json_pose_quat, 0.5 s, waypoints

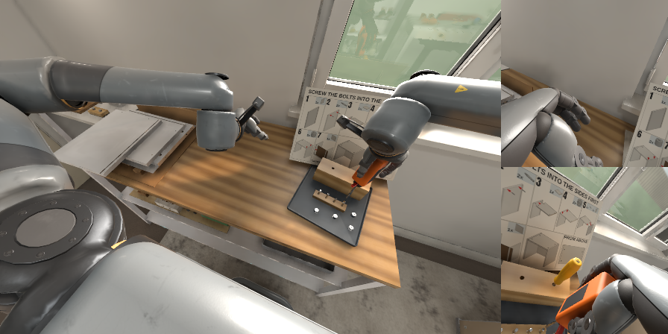R 526 -157 986, -2 -3 -100, 79 -61 0, 36, tips 18 21 124, 26 73 125, 6 73 124, -14 66 121. L 521 170 1027, 52 -48 -71, -68 -74 0, 49, tips 17 -14 124, 27 -79 125, 6 -80 125, -16 -81 121. Base. Head 23 51. Camera 121 29 1374, 58 24 -78, 39 -92 0
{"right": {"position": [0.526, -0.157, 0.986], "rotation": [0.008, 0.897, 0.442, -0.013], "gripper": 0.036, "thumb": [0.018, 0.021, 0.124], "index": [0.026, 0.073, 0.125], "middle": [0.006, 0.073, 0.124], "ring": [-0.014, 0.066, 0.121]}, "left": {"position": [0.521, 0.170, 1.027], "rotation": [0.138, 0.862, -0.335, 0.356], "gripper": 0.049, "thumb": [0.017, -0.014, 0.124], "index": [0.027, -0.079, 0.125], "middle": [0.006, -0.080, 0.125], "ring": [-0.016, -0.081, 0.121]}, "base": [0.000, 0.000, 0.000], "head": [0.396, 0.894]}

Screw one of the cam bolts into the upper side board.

{"right": {"position": [0.525, -0.156, 0.987], "gripper": 0.021, "thumb": [0.023, 0.055, 0.112], "index": [0.024, 0.050, 0.118], "middle": [0.006, 0.062, 0.121], "ring": [-0.015, 0.067, 0.121]}, "left": {"index": [0.026, -0.080, 0.125]}}
